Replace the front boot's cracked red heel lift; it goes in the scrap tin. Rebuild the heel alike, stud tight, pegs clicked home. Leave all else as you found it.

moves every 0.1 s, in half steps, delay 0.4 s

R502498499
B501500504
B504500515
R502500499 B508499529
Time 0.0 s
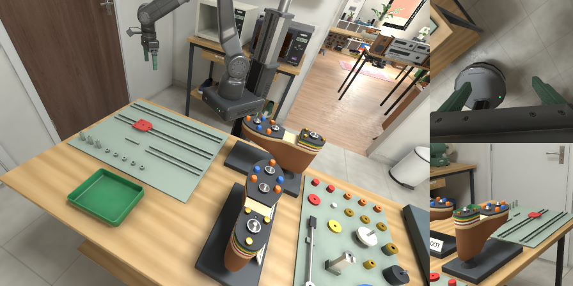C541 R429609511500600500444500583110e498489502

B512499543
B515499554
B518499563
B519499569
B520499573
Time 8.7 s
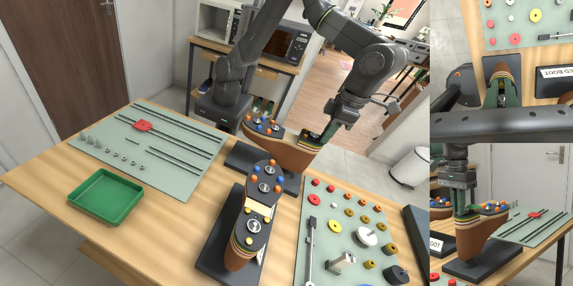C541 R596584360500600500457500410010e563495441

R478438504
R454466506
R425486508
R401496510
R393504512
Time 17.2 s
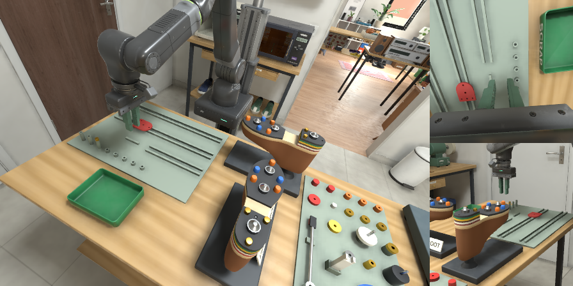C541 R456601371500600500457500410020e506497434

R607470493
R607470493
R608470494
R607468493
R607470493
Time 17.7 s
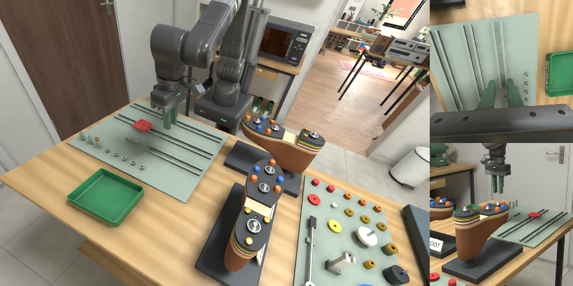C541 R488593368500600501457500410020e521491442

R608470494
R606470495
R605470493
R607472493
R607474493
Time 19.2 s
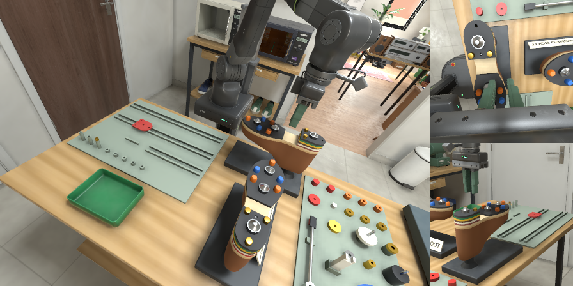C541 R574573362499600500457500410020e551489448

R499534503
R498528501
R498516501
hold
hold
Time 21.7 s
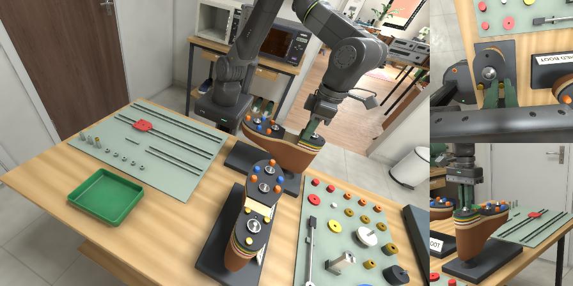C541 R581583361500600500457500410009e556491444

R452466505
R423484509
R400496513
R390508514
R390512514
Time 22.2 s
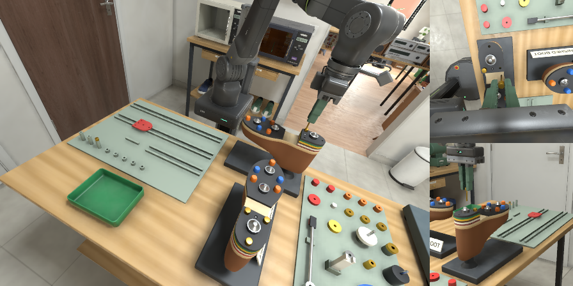C541 R576568362500600500457500410011e551488449

R392516515
R392518515
R391520513
R391520513
R392524515
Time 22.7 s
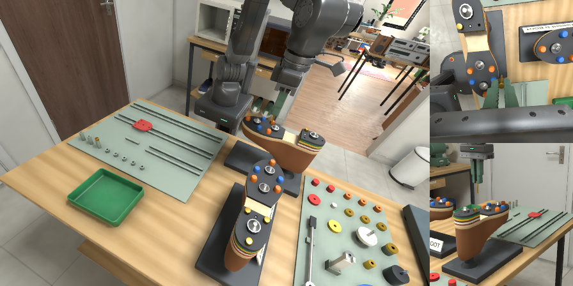C541 R547569365500600500457500410009e541485454

R394528514
R396530513
R396530513
R396530513
R396532513
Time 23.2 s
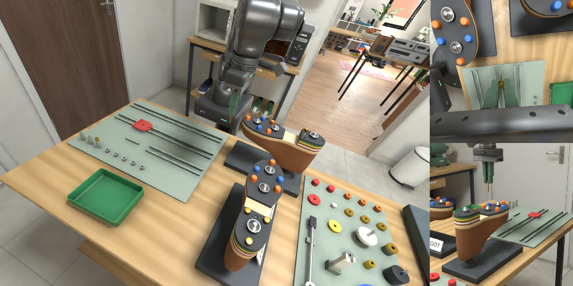C541 R518576368501600500457500409009e533485453

R396532513
R397532515
R396532513
R398532512
R398532512
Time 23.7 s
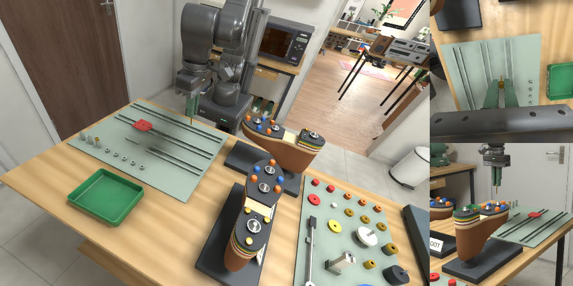C541 R489585371501600500457500410009e523488448

R398532514
R397532515
R397532515
R398532512
R398532512
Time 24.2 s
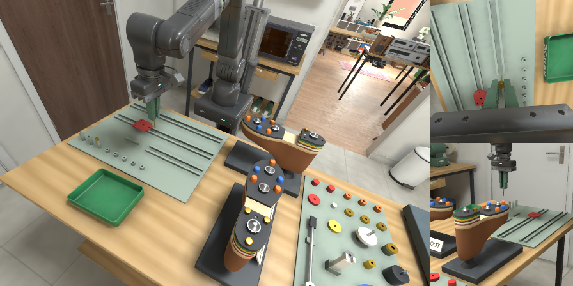C541 R461595374500600500457500410009e510493440

R398532512
R398532514
R402530512
R408528511
R431522508
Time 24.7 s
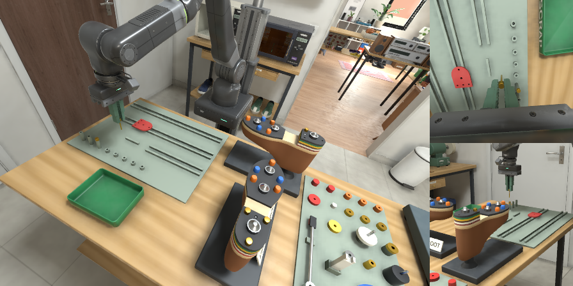C541 R432604377500600500457500410009e493503433

R454514506
R480504505
hold
hold
hold
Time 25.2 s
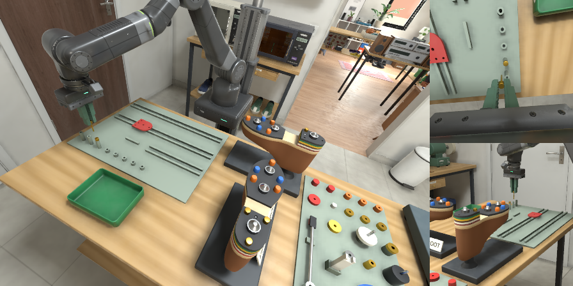C541 R410611380500600500457500410009e479514430

hold
hold
R504498498
R505498497
hold
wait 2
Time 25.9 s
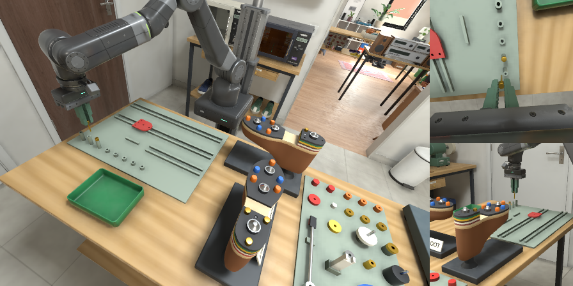C541 R409611380500600500457500410009e478514430

R497502497503500507500
R491508495506500513500
R493514494505500511500
R496516495503498505500
R499516498
R500514500501500502500
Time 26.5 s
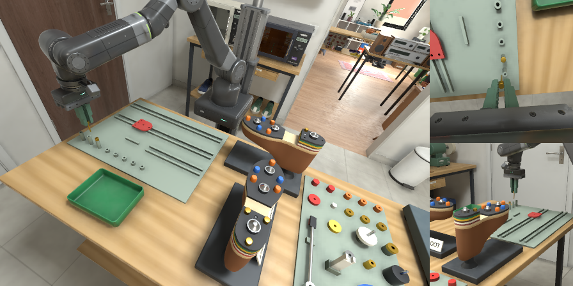C541 R409612379497600501458500409009e479515428

R501508502
R503502501
hold
hold
R503514501
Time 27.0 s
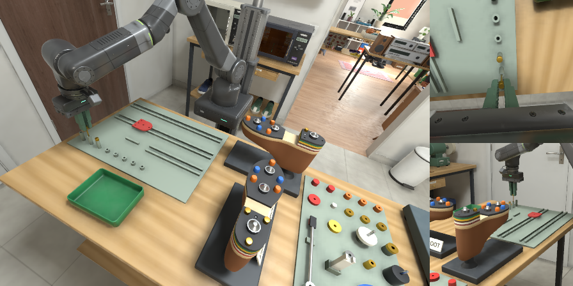C541 R408616378493600504458500409009e478517427

R503532501
R501536502
R501528502
R503514501
R503504501
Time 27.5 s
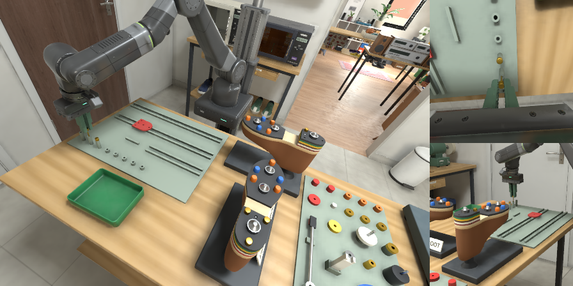C541 R408620378493600504458500409009e478518426

hold
hold
R503500501500500500511
hold
hold
hold
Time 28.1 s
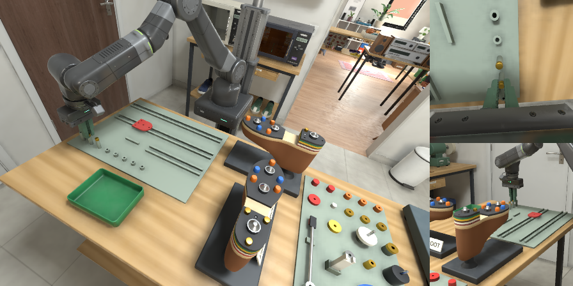C541 R408624378493600504458500409009e477520425

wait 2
R501488502
R501478502
R503466501
R506460499
R526454499
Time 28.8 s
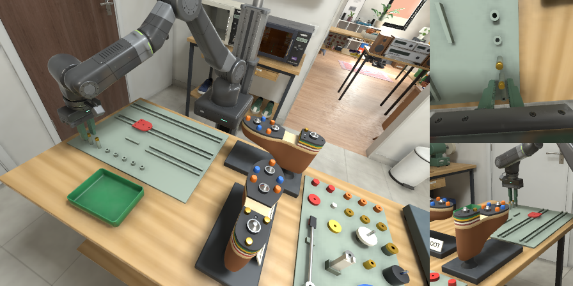C541 R408624378493600504458500409020e477520425

R553452500
R579452499
R598458497499500498500
R606464495
R608468496
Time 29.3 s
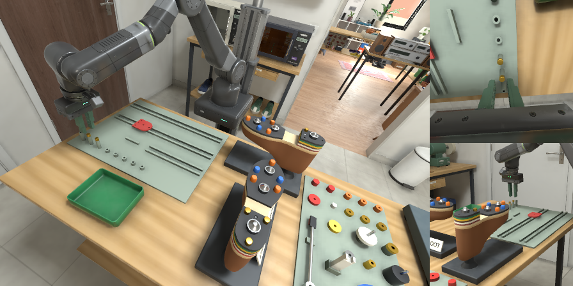C541 R411614378493600504458500409020e482513428

R610468495499500498500
R608468496
R608470496
R608472496500500496500
R608470496
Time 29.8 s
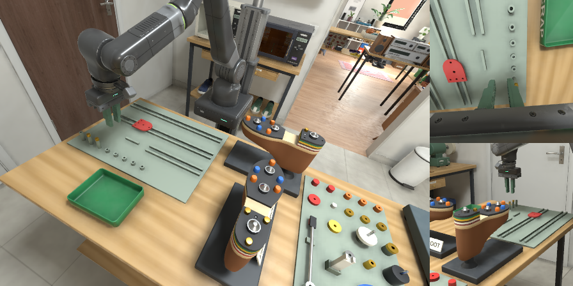C541 R438604377493600503458500409020e500499434

R607470497
R608470496499500498500
R608470496
R608470496499500498500
R607470497
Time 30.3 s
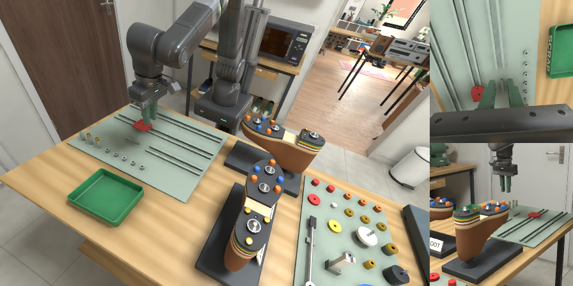C541 R471595375495600503458500409020e516491442

R607470497498500496500
R607470497
R607472497
R608472496499500498500
R608474496
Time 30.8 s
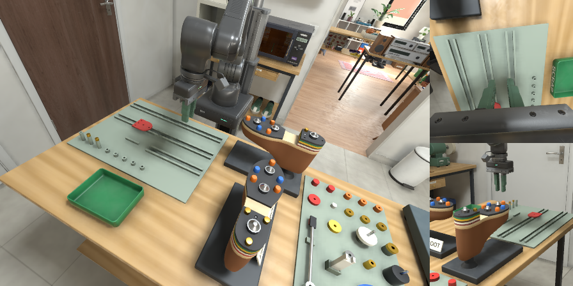C541 R498588374495600502458500409020e528486451

R608474496498500496500
R608476496
R608478496
R608480496
R608480496
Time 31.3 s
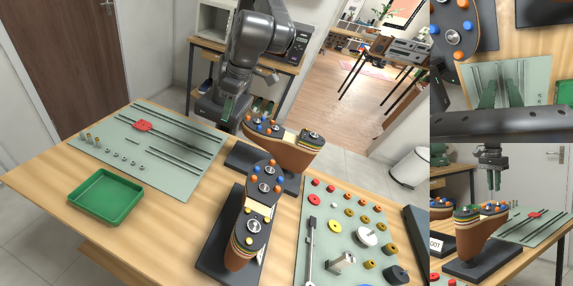C541 R527581372497600501458500409020e537484456

R608482496498500496500
R606484495
R604488496
R598494497501500497500
R581506498
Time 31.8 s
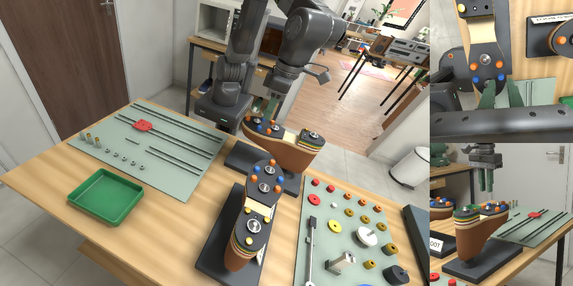C541 R557575371498600501458500409020e545485456

R556518498499500498500
R529530500
R507536501
R498534501
R498528501
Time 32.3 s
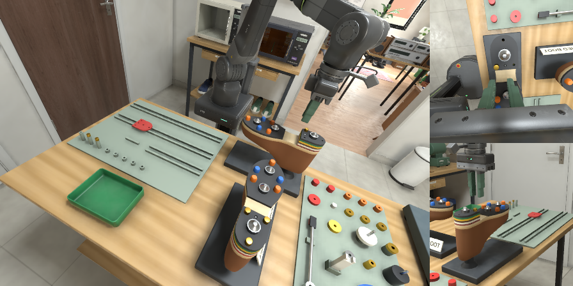C541 R583575370499600501458500409020e554488452

R499516503
hold
hold
R496498502500500500480
hold
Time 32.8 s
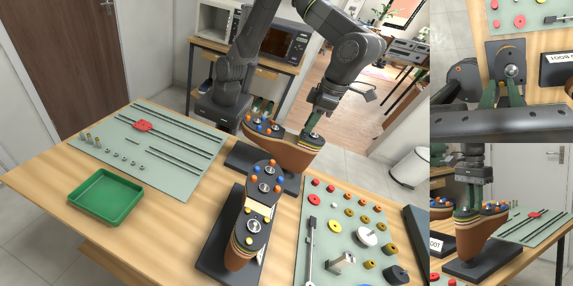C541 R586583369499600500458500409020e556489450

hold
hold
hold
hold
hold
hold
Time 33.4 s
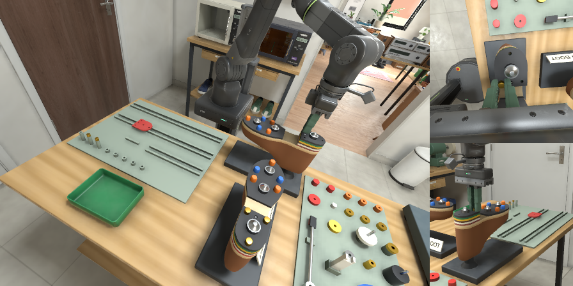C541 R585583369499600500458500409010e556489450

R497500503
R495500504
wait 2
R495480504
R495458504
R495430503500500500500
R493416503
R476426505
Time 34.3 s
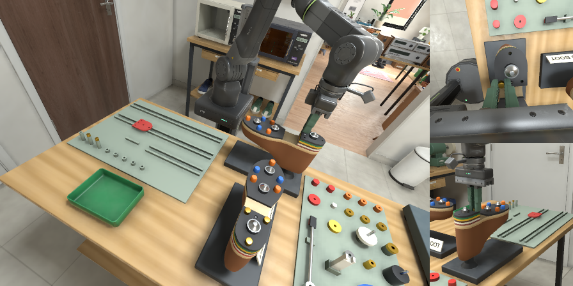C541 R585583370500600500458500409010e555489450

R452458505
R421490506
R400504509
R390506511
R389506512
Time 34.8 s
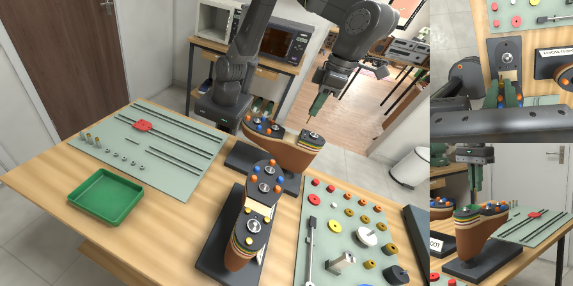C541 R580567370500600500458500409010e551486455

R390510509
R391512508
R391516508
R390518511
R392520510
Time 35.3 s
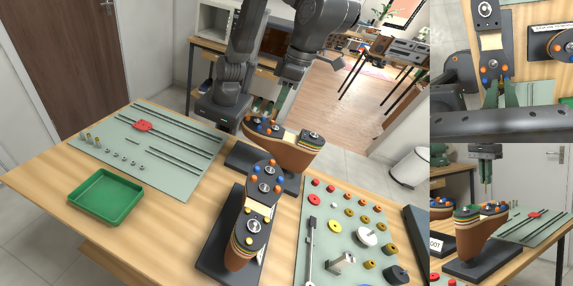C541 R551569372500600500458500409010e541483460

R392522510
R392524510
R394528509
R396530508
R396530508
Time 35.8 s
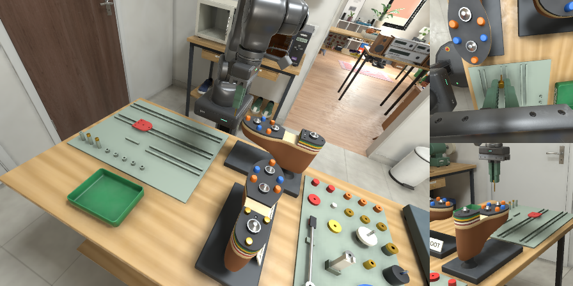C541 R521574374500600500458500409010e534483460

R394530509
R394532509
R397532510
R397532510
R396530508
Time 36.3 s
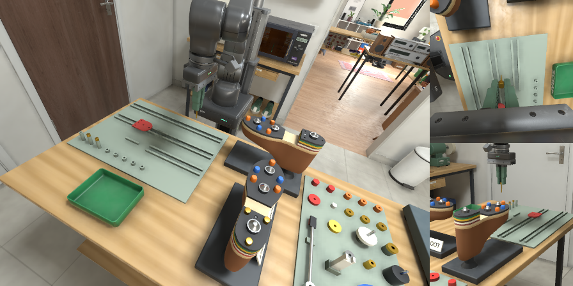C541 R489583377500600500458500409010e525485454

R396530508
R397532510
R397532510
R399530509
R399530509
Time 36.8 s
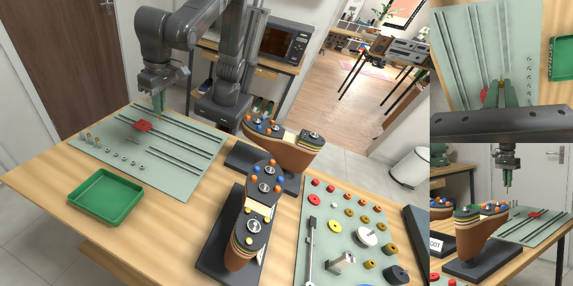C541 R463591379500600500458500409010e512490445

R397532510
R396532508
R396530508
R399530509
R403530509
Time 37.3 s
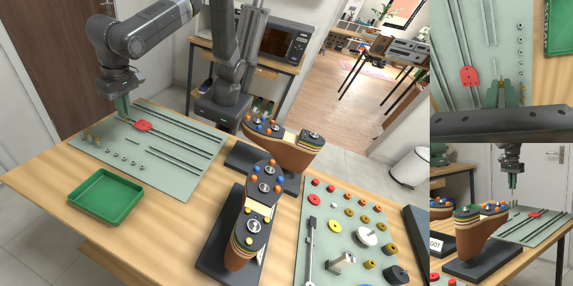C541 R435601381500600500458500409010e495500437

R409528509
R430520506
R456512505
R481504502
hold
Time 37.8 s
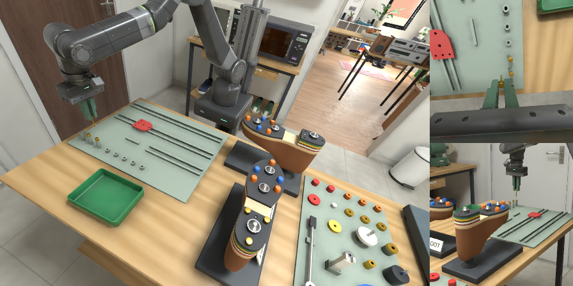C541 R407609383500600500458500409010e477514432

hold
R503498501
hold
hold
R504498500
R506498499
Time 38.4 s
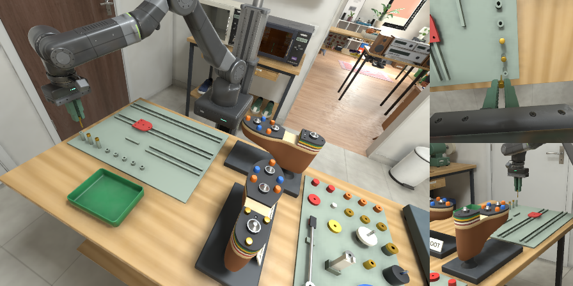C541 R401611384500600500458500409010e473518431

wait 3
R497502497502500504500
R492508493503500505500
R494514492503500505500
R496516495502500504500
R499516498
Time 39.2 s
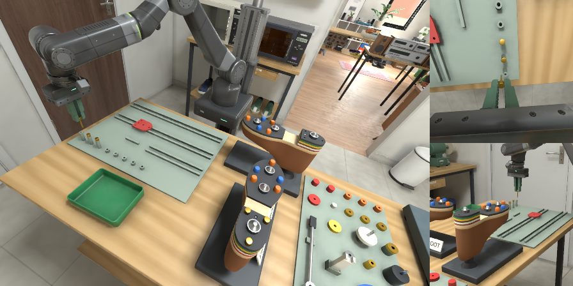C541 R401612383499600500458500409010e473518430

R502514499
R503508501
hold
hold
hold
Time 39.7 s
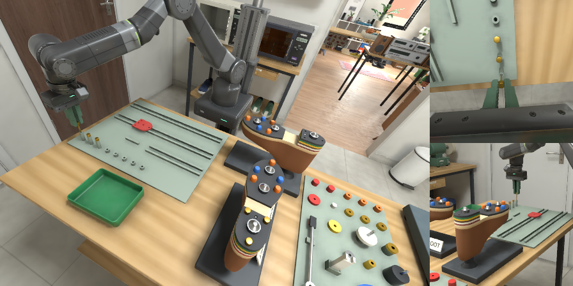C541 R399616382496600502458500409010e472521428

R503516501
R503532501
R503536501
R503526501
R503514501
hold
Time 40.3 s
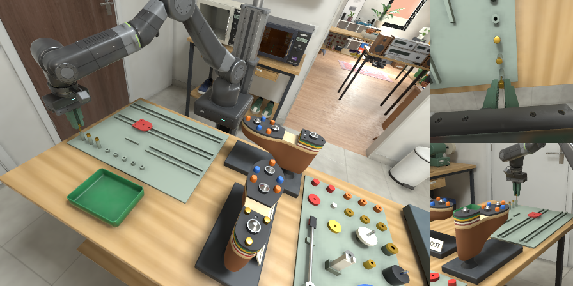C541 R399620382496600502458500409010e471522427

hold
R503500501501500502510
hold
R503500501500500500500
hold
hold
